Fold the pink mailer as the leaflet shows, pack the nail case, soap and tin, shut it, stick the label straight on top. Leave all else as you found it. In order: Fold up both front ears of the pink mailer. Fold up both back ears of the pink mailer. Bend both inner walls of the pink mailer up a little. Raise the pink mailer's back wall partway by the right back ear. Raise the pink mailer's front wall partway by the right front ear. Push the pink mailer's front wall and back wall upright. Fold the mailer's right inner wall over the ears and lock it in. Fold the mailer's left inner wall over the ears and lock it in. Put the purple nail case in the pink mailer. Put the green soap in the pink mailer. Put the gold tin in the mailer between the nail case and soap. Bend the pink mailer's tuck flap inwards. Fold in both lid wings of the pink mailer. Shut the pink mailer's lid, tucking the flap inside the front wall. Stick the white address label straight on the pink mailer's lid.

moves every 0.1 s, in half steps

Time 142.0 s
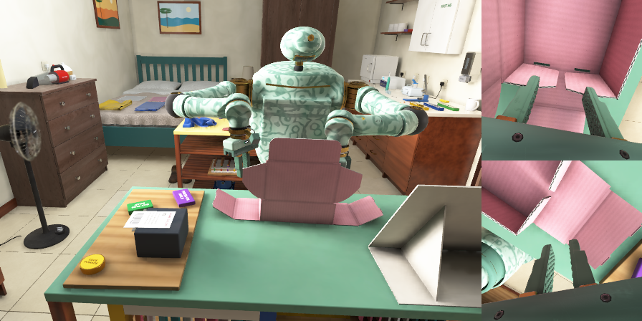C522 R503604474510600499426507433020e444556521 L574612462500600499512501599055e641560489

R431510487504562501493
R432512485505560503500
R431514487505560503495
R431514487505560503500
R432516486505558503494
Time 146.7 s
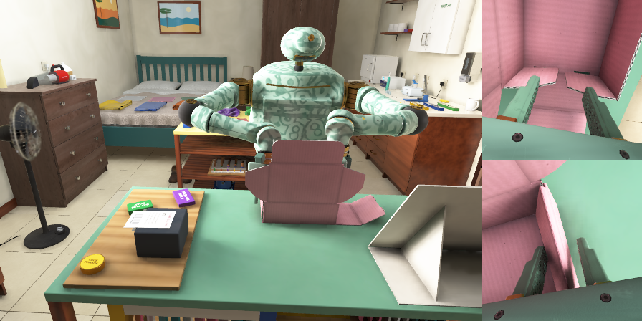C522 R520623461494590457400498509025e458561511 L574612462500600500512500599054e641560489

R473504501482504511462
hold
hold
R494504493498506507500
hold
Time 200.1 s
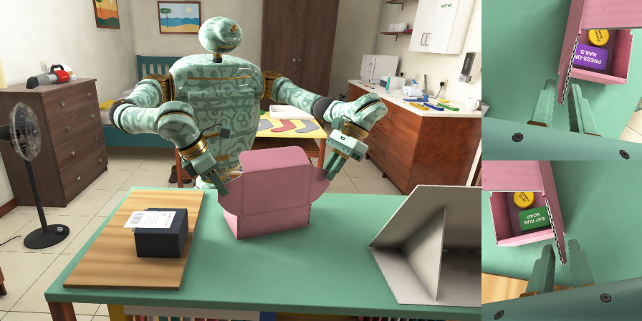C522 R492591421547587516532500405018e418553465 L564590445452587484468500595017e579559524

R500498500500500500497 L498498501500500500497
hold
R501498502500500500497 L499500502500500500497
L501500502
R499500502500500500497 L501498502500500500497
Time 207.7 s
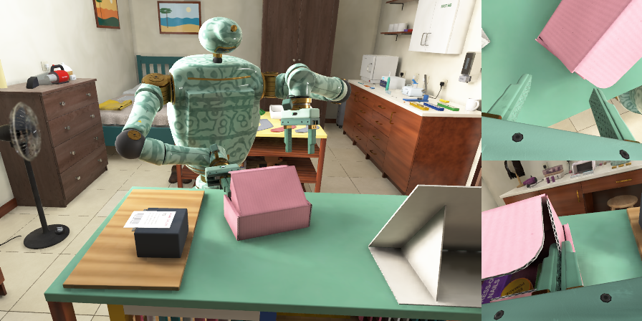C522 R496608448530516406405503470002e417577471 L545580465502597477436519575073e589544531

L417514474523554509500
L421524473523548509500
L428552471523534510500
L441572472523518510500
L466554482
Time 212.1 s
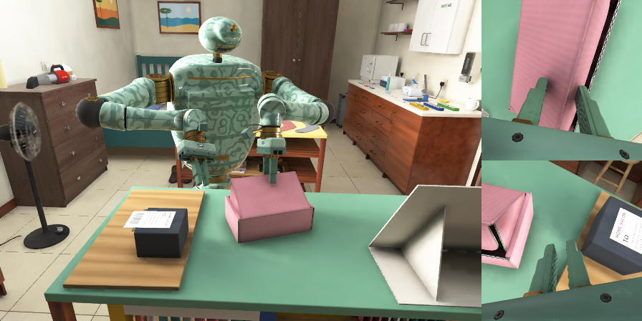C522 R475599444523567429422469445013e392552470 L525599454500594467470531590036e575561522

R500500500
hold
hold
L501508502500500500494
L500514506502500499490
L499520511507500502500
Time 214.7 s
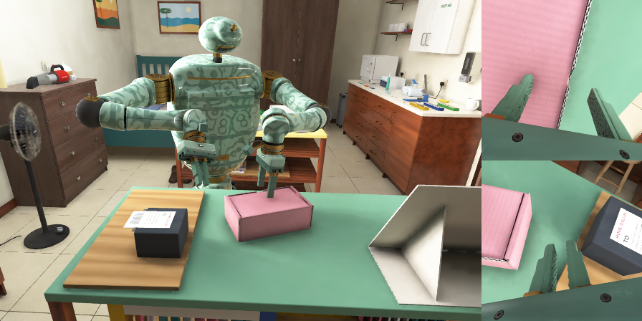C522 R476599444524567429424467444013e392552470 L522611462490599496468501595068e572565521

R492484486474466525503 L514432467502498501460
R489482482467458533500 L522420449501498502465
R489482482467456533500 L528430439499500502468
R492482484469458531500 L530438432499500502500
R490484484469458533500e463482518 L531444434499500502500
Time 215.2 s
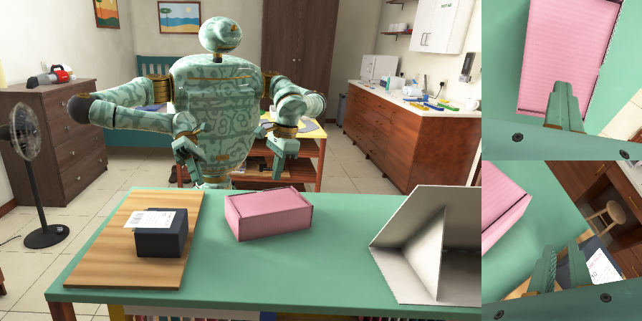C522 R473594439535554423463432436016e384550473 L529592446487599496468499595000e565552514

R490484484469458533500e464480520 L519464460
R490482486467458533503e462484522 L507486486498500501500
R490484486467456533500e459482525
R492484486469456531500
R493480479468458527500
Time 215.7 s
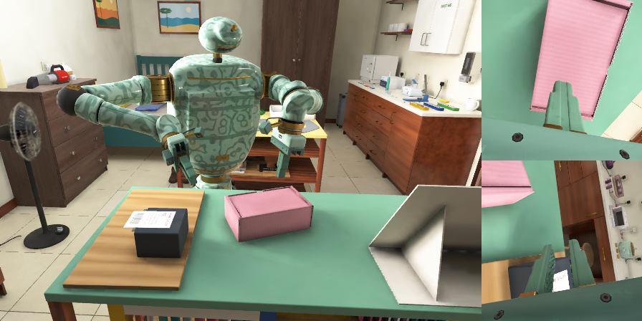C522 R471590435551544426510412454019e374545479 L531589443487599496468500595000e560549512

R494476469466460521500
R497464441467460507500
R500454419469462492500
R494462427474466488500
R485472448481470490500
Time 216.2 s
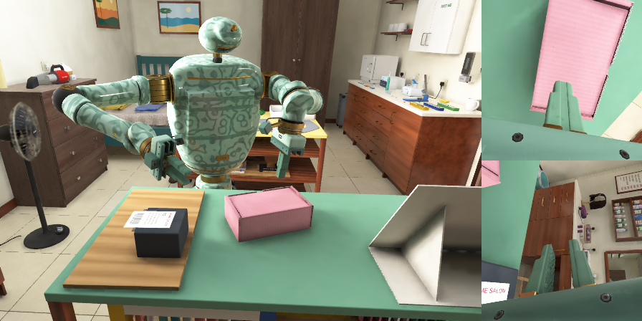C522 R469581418574525438521403487019e367546485 L531589443487599496468500595000e560549512

R481476457484472494500
R471484460485470498500
R452496467486466504500
R431504472487462507500
R412508486492458510500
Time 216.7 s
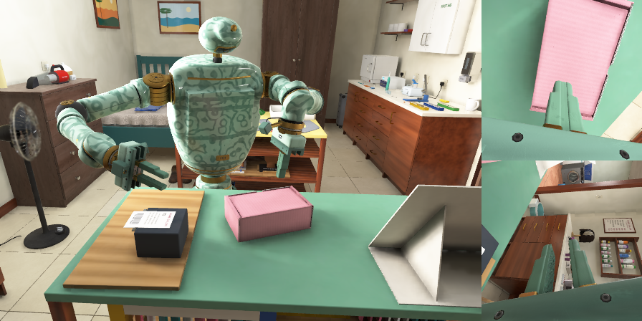C522 R456580409590520461524403506019e365559489 L531589443487599496468500595000e560549512

R393518501500456515506
R382524516510460516500
R377526528519466516506
R391532532521474509500
R410542529521478501500
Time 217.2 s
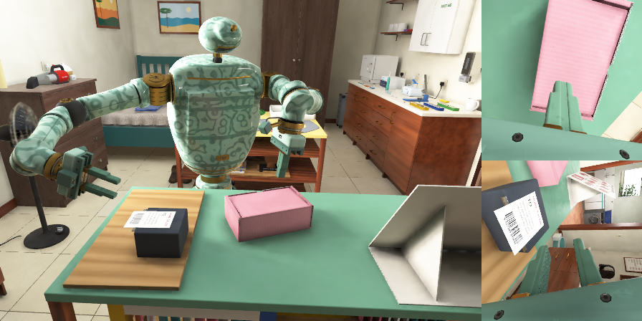C522 R425588414594532493533406503030e364558489 L531589443487599496468500595000e560549512

R454566520515484486500
R497588511507492471500
R514570505504496474500
R509528502
R503500503499500498500
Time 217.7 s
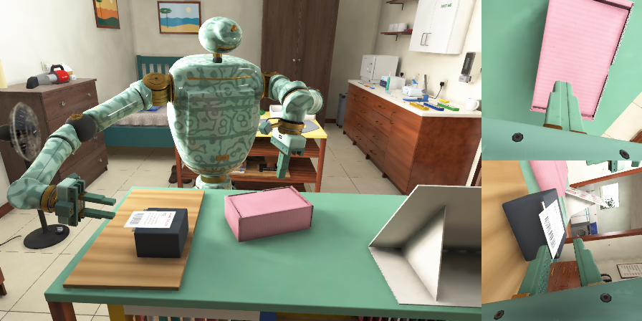C522 R423602416599517500517401500030e373568484 L531589443487599496468500595000e560549512

hold
hold
hold
hold
R517518502500500492497
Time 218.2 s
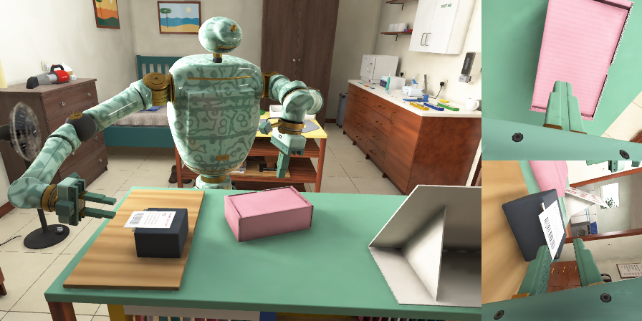C522 R423602416599517499517401500030e373568484 L531589443487599496468500595000e560549512

R533536502500500484500
R539538500500500484497
R535522501499500488497
R533510502500500494497
R529504501e507500496
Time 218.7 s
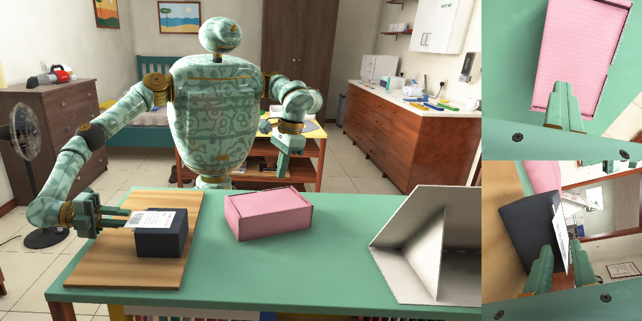C522 R433609416600506499506400500022e380576482 L531589443487599496468500595000e560549512

R519500501499500498500
hold
hold
R500500500500500500497
hold
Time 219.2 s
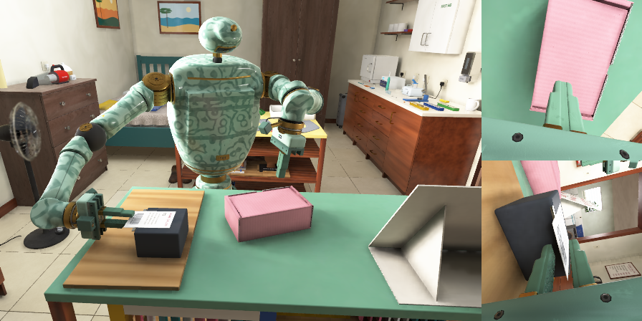C522 R434609416600505500505400500019e381576482 L531589443487599496468500595000e560549512

R501498502501500502497
hold
R499498502500500500497
hold
R500500500500500500497
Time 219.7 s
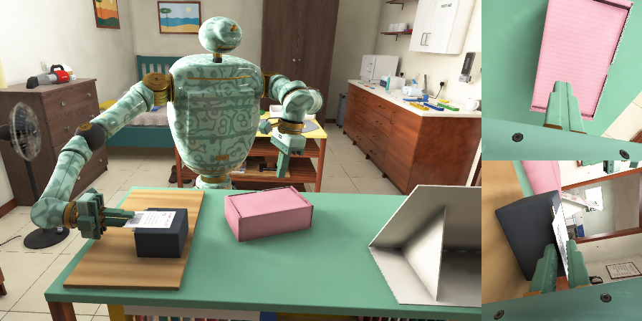C522 R434609416600505499505400500010e381575482 L531589443487599496468500595000e560549512

hold
R501498502500500500497
hold
R500498500500500500497
hold
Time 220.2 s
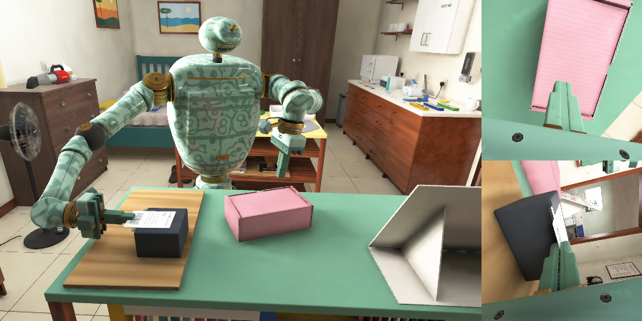C522 R434609416600505500505400499000e381575482 L531589443487599496468500595000e560549512

hold
hold
R498480501499500504500
R498456501498500509500
R498424501500500515500
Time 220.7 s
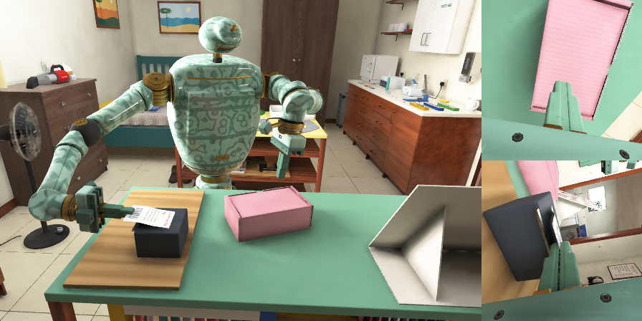C522 R434603416600509500509400500000e377572483 L531589443487599496468500595000e560549512

R501408502499502519500
R518404497497506519500
R539410492495512514500
R573430485490522503500
R598450481486532493500
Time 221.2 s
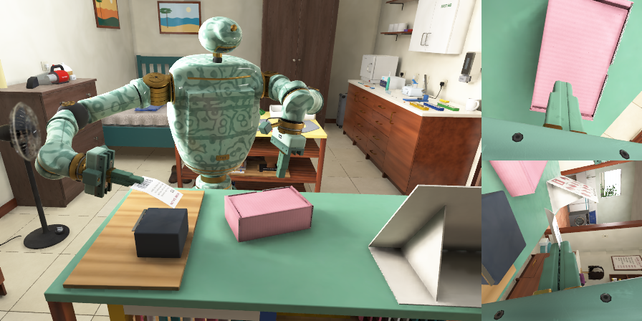C522 R446581413597520487520402503000e367560487 L531589443487599496468500595000e560549512

R608466487489540490500
R602476494496544491500
R583488510504546493500
R566498522511546495500
R546506534515542500500e501440487
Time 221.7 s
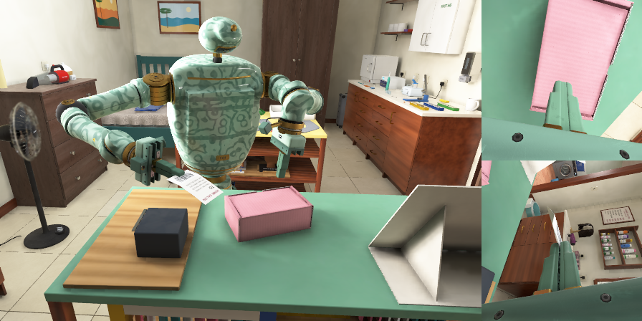C522 R469577415585516450515401494000e366558487 L531589443487599496468500595000e560549512

R523516542514536507500e501436489
R506532546516532514500
R504538557519532516500
R508546572520536520500
R524546578515536519500
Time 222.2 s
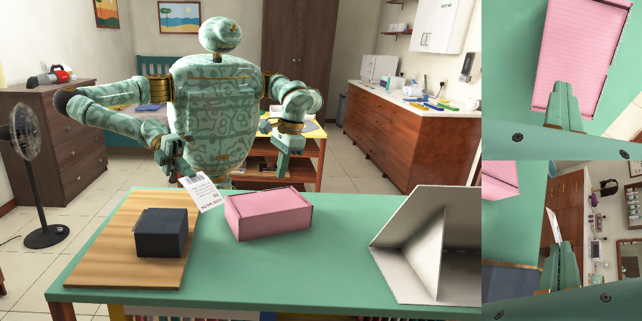C522 R472587430562536430522407472000e368547484 L531589443487599496468500595000e560549512

R557534570503532510500
R587520558491528498500e624548427
R604512552485524489500e648566435
R606510551481524489500e660586457
R606516551479524489500e663604485
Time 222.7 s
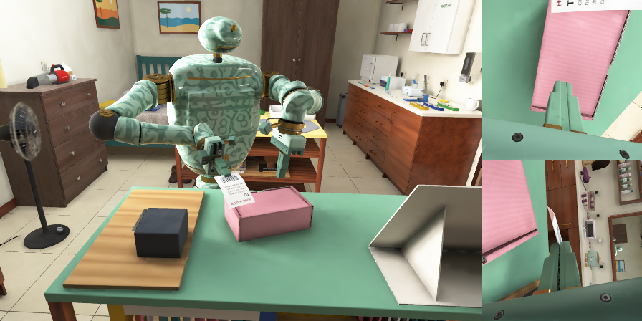C522 R496592445545526414513403477000e401561468 L531589443487599496468500595000e560549512

R604522550476524488500e656610513
R602530550476522488500e649608540
R579526542479518491500e613580545
R539514523
R507504504496502499500
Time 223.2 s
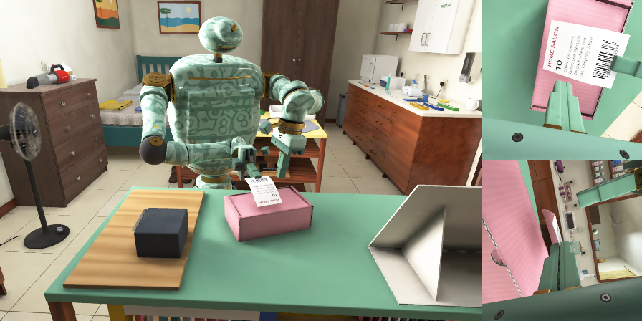C522 R516598455532509406503400491000e433584475 L531589443487599496468500595000e560549512

R498500499
hold
R500504500 L497508497499498498500
R500516500502500501500 L485524489500498492500
R499526502505500503500 L475538482499500488500
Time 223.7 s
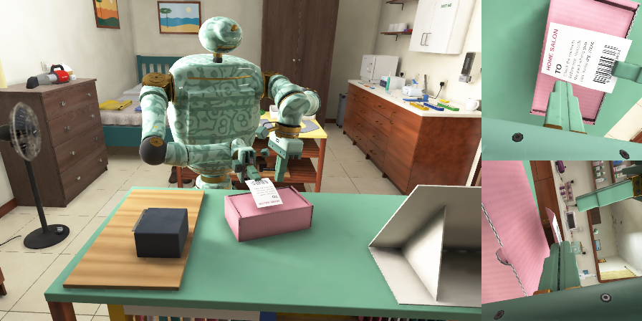C522 R516601454533511406504401490000e433584475 L529593441491599496467501594000e558549512

R499530504507500502500 L472544480498500486500
R499530504506500500500 L477544481499500488500
R501530504504500501500 L474542480499500488500
R501524504505500503500 L479544483499500488500
L487546491
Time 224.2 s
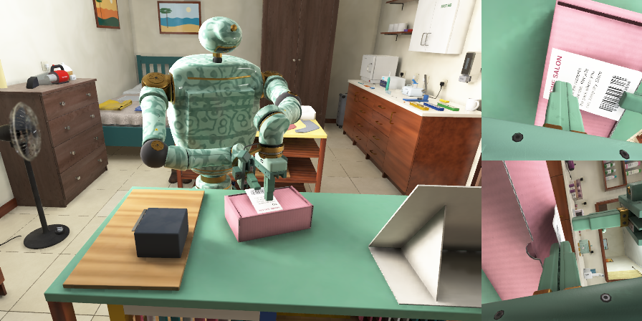C522 R516608455532516407505401485000e433587477 L523605436502600495468505594000e542552508

L498542499
R500500500 L502530501
L500516500
R498498501 L498508501
hold
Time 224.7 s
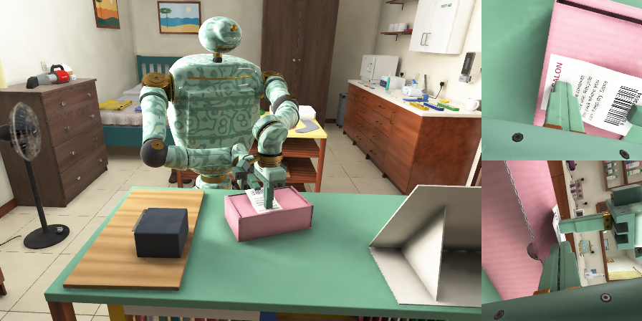C522 R516608455532516407505401485000e433587477 L523610436502600495467506594000e540555508

hold
hold
R498498501500500500514
hold
R498500501
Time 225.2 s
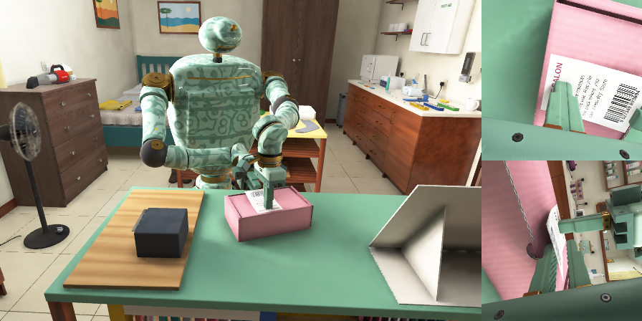C522 R516608455532516407505401485014e433587477 L523610436502600495467506594000e540556508

hold
R497498511e502502501
R490496532e498514509
R484500543504500501497e496524516
R484506535514502505500
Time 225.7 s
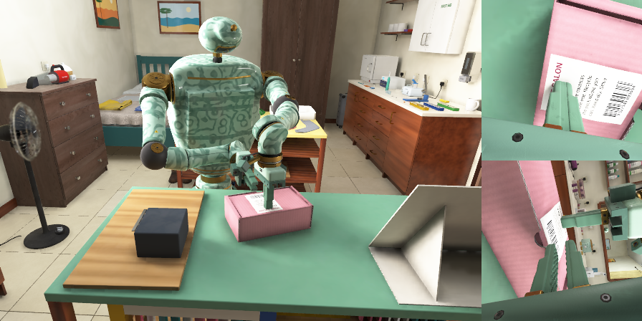C522 R513608462532519407506402482011e432590479 L523610436502600495467506594000e540556508

R490514523520500507497
R495522512525500508500
R498530501523500509497
R502540493514500507500
R503538489507500502500
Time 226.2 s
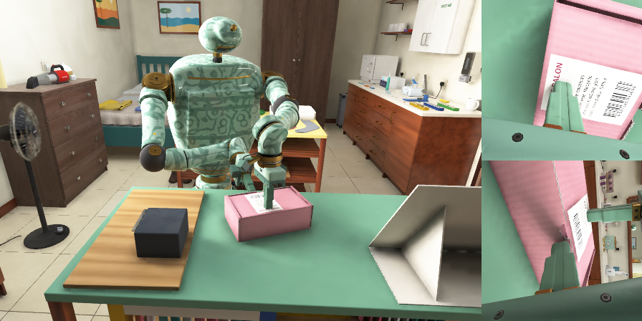C522 R513616463530537412512407466000e431592480 L523610436502600495467506594000e540556508

R503520489
R502504491 L497506503
R502500493 L494506510
L490506519
L488506532
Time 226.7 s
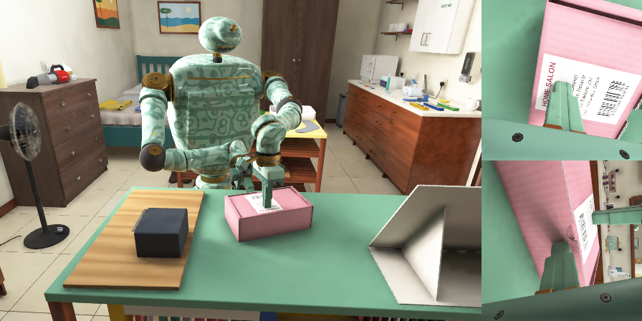C522 R513617462530537412512407465000e431592480 L522611438502600494467506594000e544557509

L484506543
L485506547
L485506547
R499500498 L483506548
L483506548
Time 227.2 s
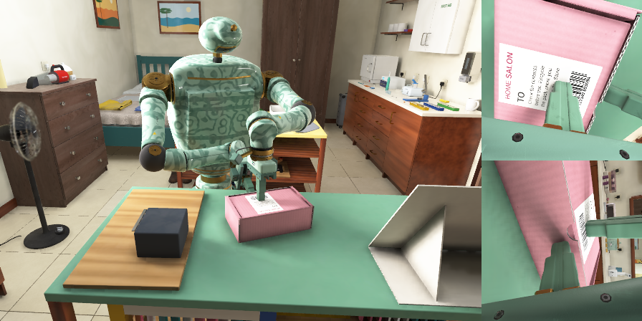C522 R513617462530537412512407465000e431592480 L518611449502600493467507594000e556561512

L484506550
L488506540
L493504522
L498504509
hold
hold
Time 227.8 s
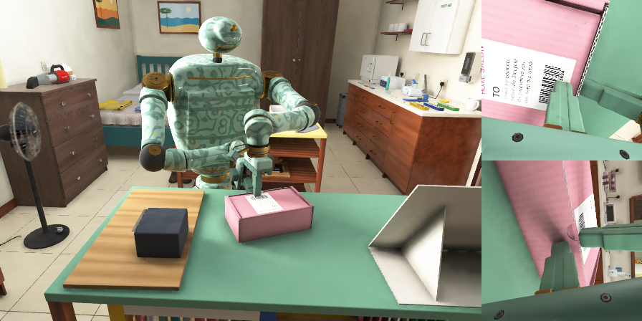C522 R513617462530537412512407465000e431592480 L516611455502600494467506594000e561562514

R492480518506500500500e498502501 L519468511501494502510
R482462536512500499509e491510506 L543436522497486503500
R468450527520500499500e473506501 L573430535493476506500
R455446503529500499508 L593448546493468506506
R450446484537498499500 L604458550493464506500
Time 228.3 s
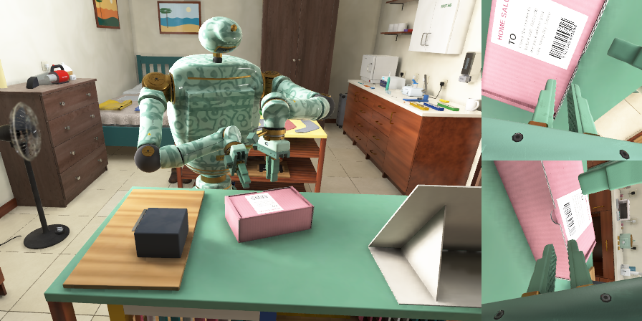C522 R507608466531550419512413451016e425592480 L530600463499600490452508588016e577555521

R446444475541498498507 L608460551494464508507
R444442473541498498500e440458474 L606458551494464508500
R444442473541500498507e439446472 L606458551493464506507
R444442473541500498500e440440474 L606460551493464506500
R446446477538498496500 L601462548493466506500
